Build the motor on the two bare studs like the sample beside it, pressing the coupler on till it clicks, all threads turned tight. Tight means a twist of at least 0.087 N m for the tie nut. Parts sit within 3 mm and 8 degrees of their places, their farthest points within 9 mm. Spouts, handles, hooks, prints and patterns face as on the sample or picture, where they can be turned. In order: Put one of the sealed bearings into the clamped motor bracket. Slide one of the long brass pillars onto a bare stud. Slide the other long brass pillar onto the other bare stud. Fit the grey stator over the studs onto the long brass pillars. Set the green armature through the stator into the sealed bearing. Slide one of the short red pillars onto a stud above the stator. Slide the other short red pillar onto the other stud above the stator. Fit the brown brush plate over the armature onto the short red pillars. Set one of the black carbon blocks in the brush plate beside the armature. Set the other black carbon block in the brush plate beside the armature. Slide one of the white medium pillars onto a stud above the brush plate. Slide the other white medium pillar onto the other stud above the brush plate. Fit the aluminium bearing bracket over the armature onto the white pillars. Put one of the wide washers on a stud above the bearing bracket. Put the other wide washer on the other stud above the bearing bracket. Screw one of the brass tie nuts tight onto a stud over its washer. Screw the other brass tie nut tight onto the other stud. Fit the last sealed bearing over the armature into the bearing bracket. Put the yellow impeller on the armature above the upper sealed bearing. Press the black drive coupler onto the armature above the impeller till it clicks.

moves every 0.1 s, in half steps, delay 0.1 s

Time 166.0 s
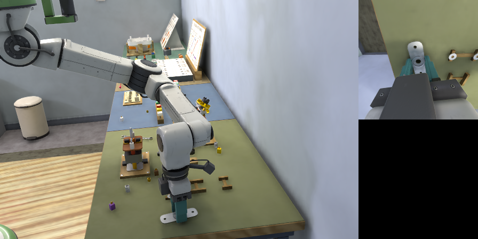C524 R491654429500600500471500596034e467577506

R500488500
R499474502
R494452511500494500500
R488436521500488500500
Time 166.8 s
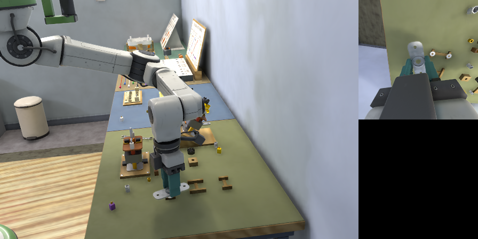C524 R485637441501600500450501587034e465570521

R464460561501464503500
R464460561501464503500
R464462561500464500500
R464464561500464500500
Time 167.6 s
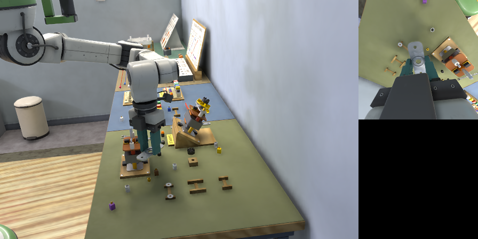C524 R471622466500600500414501551034e451567544

R464470561500464500500
R464470561500464500500
R464474561500464500500
R464476561502464501500
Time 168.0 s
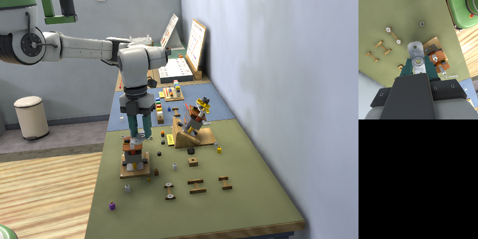C524 R463615479501600500404501527034e439565556

R466478562499464502500e432478545
R467482560499464502500e431456547
R467490556500468500500e432462539
R471500549500472500500
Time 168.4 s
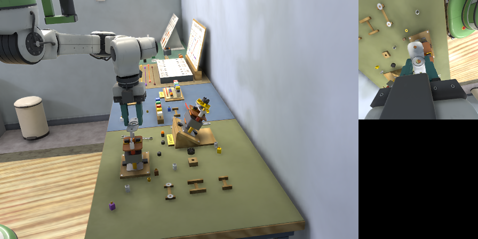C524 R456611492500600500400500500034e424560566

R482512532500482500500
R490516515502492501500
R496512505
R499504502500498500500
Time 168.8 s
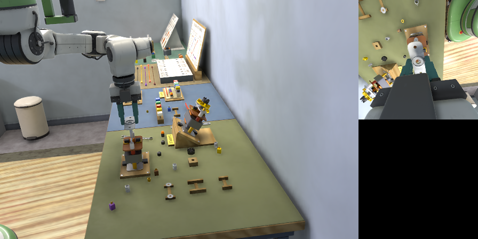C524 R453613498500600500401500488034e414559571

hold
hold
R501508498
R499514497499502502500
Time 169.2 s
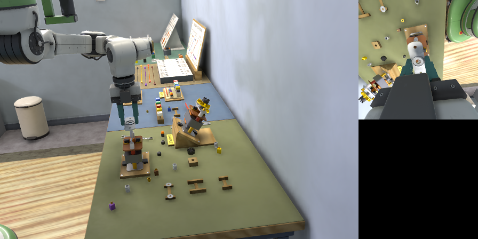C524 R453614498500600500401500488034e413560571

R498516499
R500518500
R500522500
R500524500
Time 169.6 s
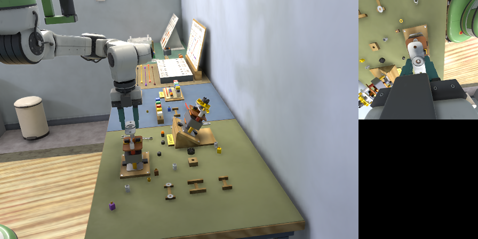C524 R452618498499600500401499488034e413562570

R500522500
R500520500
R500518500
R500518500
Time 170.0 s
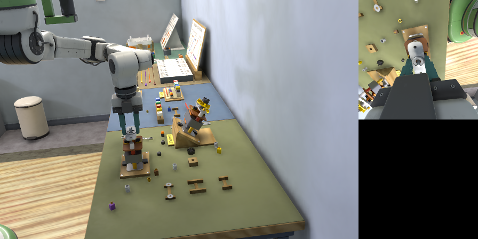C524 R453623498500600500401500488034e412565570

R500516500
R500512500
R500508500
hold
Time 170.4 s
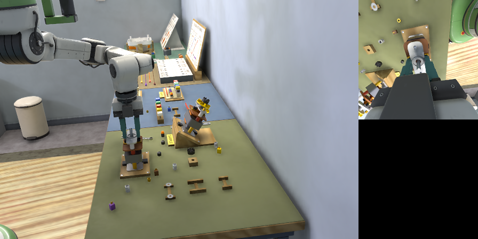C524 R453626498500600500401500488034e411567570

hold
R500500500500500500510
R500500500500500500506
hold
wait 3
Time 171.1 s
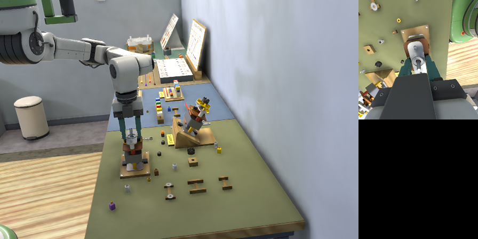C524 R453626498500600500401500488040e411567570

R498492499
R498480499
R501460498
R503440497500498500500
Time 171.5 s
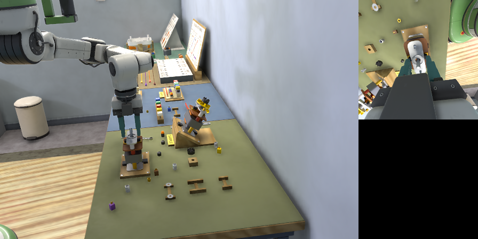C524 R452623498500600500401500488040e411566570

R507440492500488500490
R514458484500476500500
R522480476500468500500
R526498471500464500500
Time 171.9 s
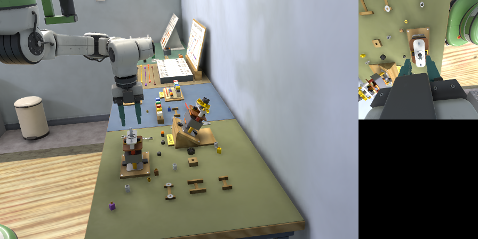C524 R455613496500600500403500477037e416561569

R526510471500462500500e539512480
R526516471501462498500
R526518471501462498500
R526522471500464500500
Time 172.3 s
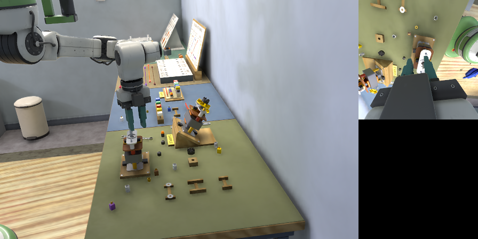C524 R460615490500600500413500450030e425564565

R526526471498462499500
R526528471498462499500
R524528470500462500500
R526530471501462498500
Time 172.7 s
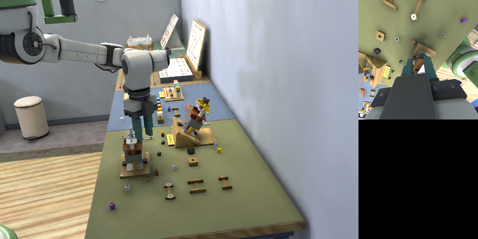C524 R466621483500600499431499428030e431570559

R526532471501464498500
R525532473500464500500
R525532473500462500500
R526532471500462500500e519526471
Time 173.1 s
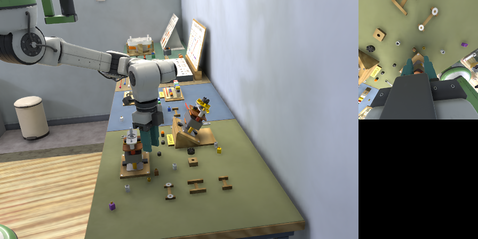C524 R471628477500600500453500411030e436577553

R526534471500462500500e520524469
R526534471501462498500
R524534470501462498500
R526534471500462500500
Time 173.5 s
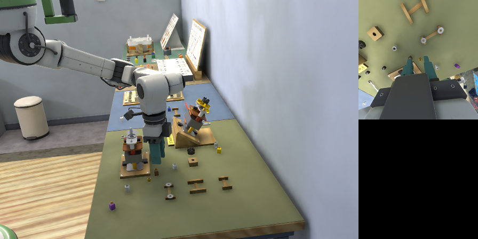C524 R477635471500600500481501402030e440583546

R525538473498464499500
R523544472498466499500
R518542479501472498500
R511534487501484498500
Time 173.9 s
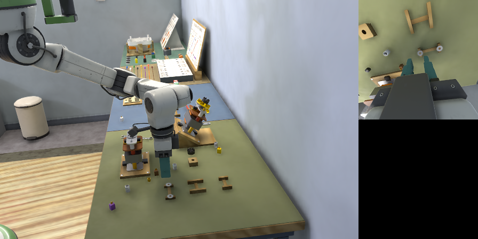C524 R482644465500600500507500400030e442590538

R506522496
hold
R500502500500500500500
hold
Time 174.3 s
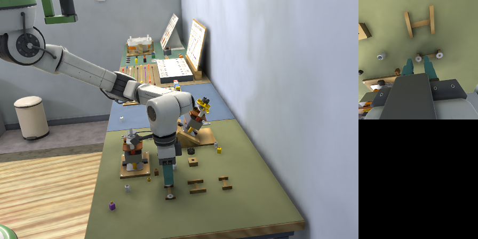C524 R483648464500600500512500401030e442593536

hold
R498508499
R498516499
R498520499e497504501
R498520499e497502501
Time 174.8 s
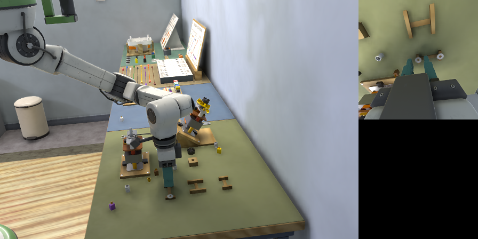C524 R483651464500600500512500401030e441594535

R500512500
hold
hold
R500498500500500500470
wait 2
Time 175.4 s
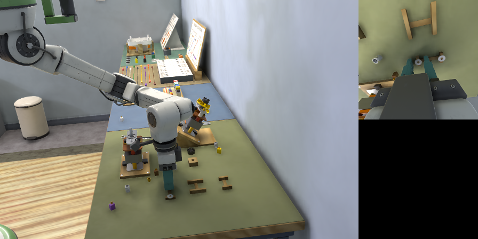C524 R483653464500600500512500401030e441594535

hold
hold
hold
R498498499
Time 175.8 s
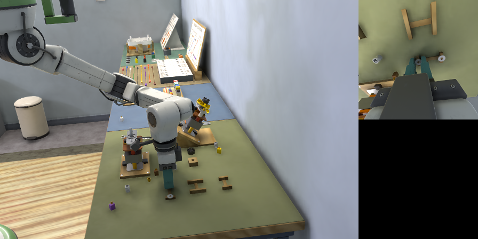C524 R483653464500600500512500401017e441594535

R498488499
R497472501
R493450506500492500500
R486434514500484500500
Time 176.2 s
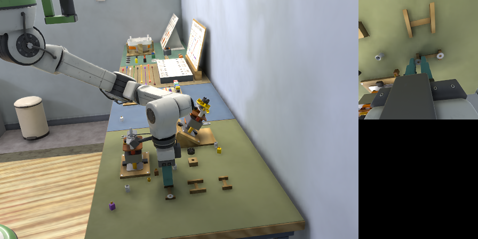C524 R483649464500600500513500401017e441594536

R475434521500474500500e495478526
R467444526500466500500e496462539
R464454529499464502500e497450544
R463458531499464502500e496442545
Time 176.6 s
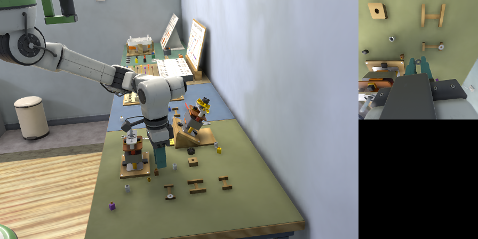C524 R476635470501600500536500407017e440585544

R464458529500464500500e491448541
R464460529500464500500e481468534
R464462529499462502500e480464535
R464464529499462502500e480460535
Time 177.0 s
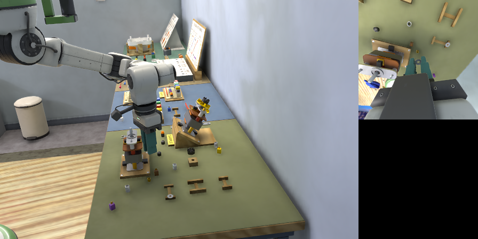C524 R469627475501600500557500418017e438578550

R464464529500464500500e480450535
R464464529500464500500e475460533
R464466529500462500500e470472529
R464470529500462500500e471468528
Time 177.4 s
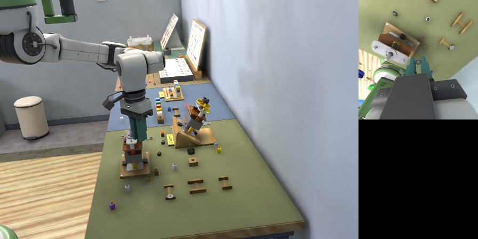C524 R460618483501600500580499440017e432568560

R466476528500466500500e470462529
R469486525499468502500e467478526
R479500518499478502500
R490512509500490500500
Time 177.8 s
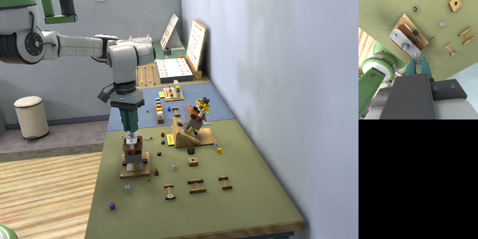C524 R454615488500600500591500459017e425563565

R497512503
hold
hold
hold
R500510500
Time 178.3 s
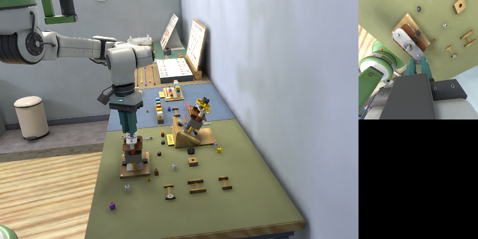C524 R454617488500600500592500460017e424564565

R498518499502500501500
R498522499
R499522497
R500522500
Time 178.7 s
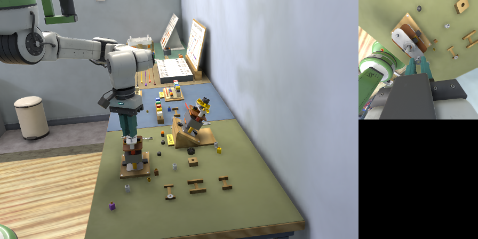C524 R453620488500600501592500460017e424566565

R500518500
R500514500
R500516500
R500516500
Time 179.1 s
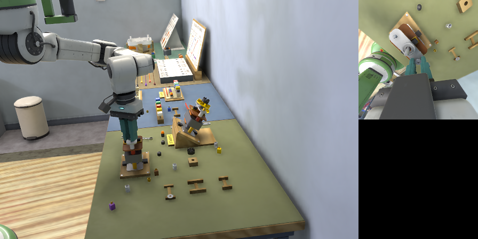C524 R453623488500600501592500460017e423568564

hold
hold
R498506499
R500504500
R500502500
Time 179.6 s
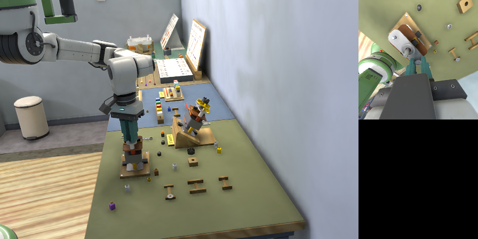C524 R454624488500600501592500460017e423569564

R500500500500500500510
R500500500500500500506
hold
hold
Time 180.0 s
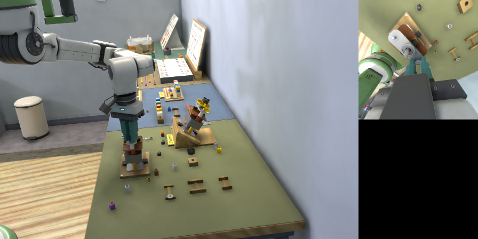C524 R454624488500600501592500460022e423569564

hold
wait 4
R498496499
R498486499
R501474498
